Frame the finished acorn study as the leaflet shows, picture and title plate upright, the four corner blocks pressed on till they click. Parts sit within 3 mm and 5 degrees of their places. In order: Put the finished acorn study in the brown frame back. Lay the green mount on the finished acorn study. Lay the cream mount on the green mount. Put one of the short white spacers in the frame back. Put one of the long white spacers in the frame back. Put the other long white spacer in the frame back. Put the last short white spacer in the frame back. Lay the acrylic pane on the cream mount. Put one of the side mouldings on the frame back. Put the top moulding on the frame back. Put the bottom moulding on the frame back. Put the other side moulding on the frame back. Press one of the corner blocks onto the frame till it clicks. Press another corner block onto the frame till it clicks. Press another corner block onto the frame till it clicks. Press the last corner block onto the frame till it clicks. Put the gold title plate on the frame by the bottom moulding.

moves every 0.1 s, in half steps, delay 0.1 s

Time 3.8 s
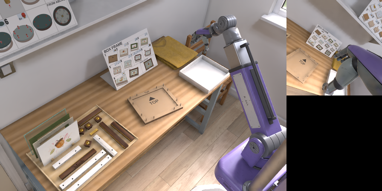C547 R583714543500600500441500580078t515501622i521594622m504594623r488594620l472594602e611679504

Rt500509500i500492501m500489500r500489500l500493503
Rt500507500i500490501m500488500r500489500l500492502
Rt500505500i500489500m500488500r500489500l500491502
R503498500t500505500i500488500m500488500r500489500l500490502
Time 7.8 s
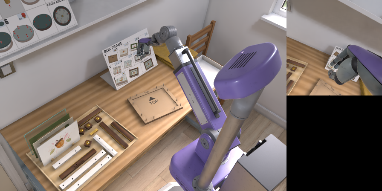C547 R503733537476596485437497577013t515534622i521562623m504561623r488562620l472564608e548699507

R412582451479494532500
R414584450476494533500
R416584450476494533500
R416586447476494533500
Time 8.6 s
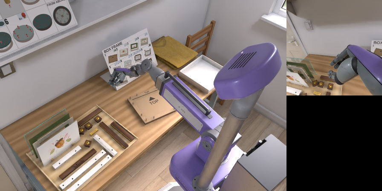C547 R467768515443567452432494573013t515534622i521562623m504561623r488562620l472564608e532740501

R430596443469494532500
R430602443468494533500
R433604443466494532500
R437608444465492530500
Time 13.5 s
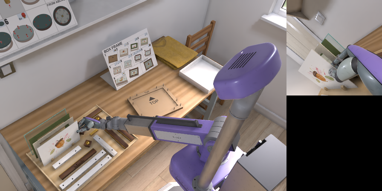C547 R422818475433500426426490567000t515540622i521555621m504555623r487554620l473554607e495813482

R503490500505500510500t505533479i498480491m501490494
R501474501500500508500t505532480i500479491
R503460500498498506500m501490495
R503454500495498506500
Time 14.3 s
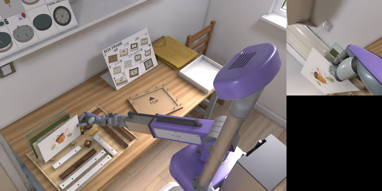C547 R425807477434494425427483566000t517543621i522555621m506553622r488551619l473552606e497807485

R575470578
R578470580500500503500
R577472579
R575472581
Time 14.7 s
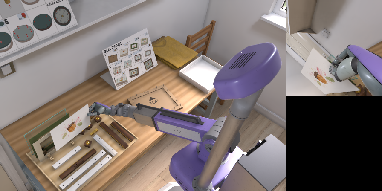C547 R438801493434493425427482566000t517543621i522555621m506553622r488551619l473552606e509802497

R575472581t502531480r500497498
R577472582
R577472582
R577472582
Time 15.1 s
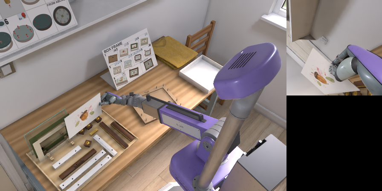C547 R453796509434493425427482566000t517543621i522555621m506553622r488550618l473552606e521798511

R571474582497502495500t501530481r501498499
R566478585492508485500
R554484580489512477500
R544488571486514471500
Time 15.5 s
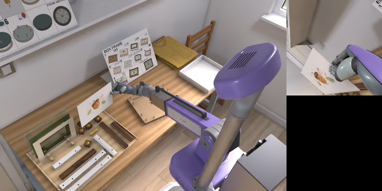C547 R468791527432495427428487568000t517543621i522555621m506553622r488551618l473552606e534792524

R539492564485516468500
R540492560485516468500
R546492557484516470500
R551492554483516468500
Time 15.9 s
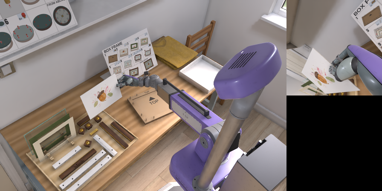C547 R476790541424504435435509576000t517543621i522555621m506553622r488551618l473552606e543782531

R555492552483516468500
R559494548483516468500
R562494545481516470500
R566492540481516470500
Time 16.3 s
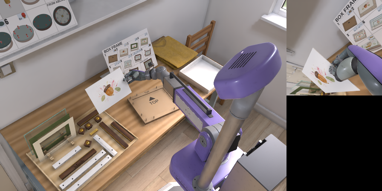C547 R486790552419514442449532580000t517543621i522555621m506553622r488551618l473552606e551772536

R569492537481516470500
R574492534480516471500
R575494530480516471500
R578494527479516473500
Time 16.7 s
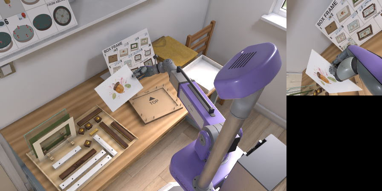C547 R500789561417524449467552579000t517543621i522555621m506553622r488551618l473552606e560762539

R581494521479514473500
R585494516477514472500
R584494514477514472500t500530481i498479490r500499499
R586494509476514473500
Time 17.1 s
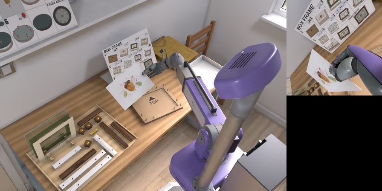C547 R516788566417533455488568572000t517543621i522555621m506553622r488551618l473552606e569754542

R587494505474514475500
R589494499474514475500
R590494495474514475500
R589496491474514475500
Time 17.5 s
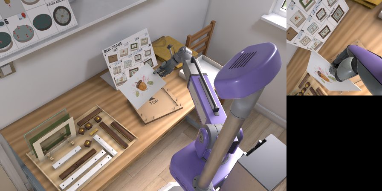C547 R535788568419541458509580560000t516543621i520555621m506553622r488551618l473552606e579747545

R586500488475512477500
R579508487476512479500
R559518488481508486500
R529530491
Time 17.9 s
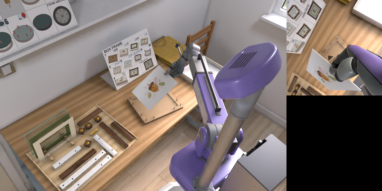C547 R552788567422547459529585543000t516543621i520554621m506553622r488551618l473552606e587743547

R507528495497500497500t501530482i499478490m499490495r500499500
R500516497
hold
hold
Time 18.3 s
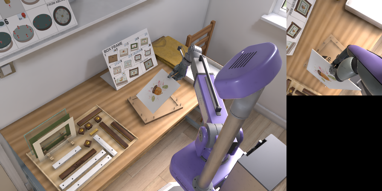C547 R556793566423548459533586539000t516543621i521554621m505553622r488552618l473552606e589746547

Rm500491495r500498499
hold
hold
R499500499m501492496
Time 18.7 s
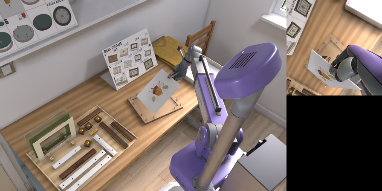C547 R556793566423548458532586539000t515543621i521554621m503553622r488552618l473552606e589746547

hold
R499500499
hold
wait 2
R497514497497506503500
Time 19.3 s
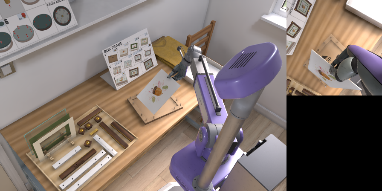C547 R556794566423548458532586539000t515543621i521554621m503553622r488552618l473552606e589746547

R496532496498512506500
R494544495498514506500
R493546493499514504500
R490540494500510503500
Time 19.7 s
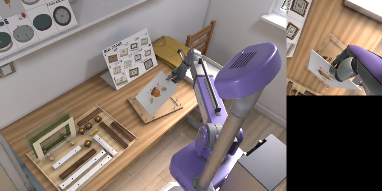C547 R555799565419545463532587536000t515543621i521554621m503553622r488552618l473552606e590752546

R493530493
R497514497
R500504497
hold
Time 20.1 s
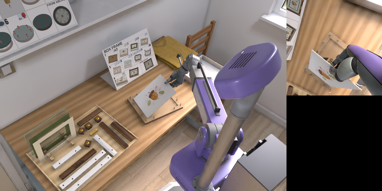C547 R553806565417544466533588535000t515543621i521554621m503553622r488552618l473552606e589758544

hold
Rt501530482r500499500
R499498499
R496498496
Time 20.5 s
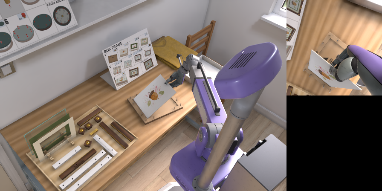C547 R553806564417544466533588535000t515543621i521554621m503553622r488552618l473552606e589758543

R494500495
R496506496
R500510497
R501512499
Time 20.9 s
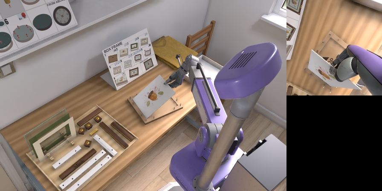C547 R552807564417544466533588535000t515543621i521554621m503553622r487552619l473552606e588758543

R504514501499500501500
R507518504
R509520505497502500500
R509522505497502500500
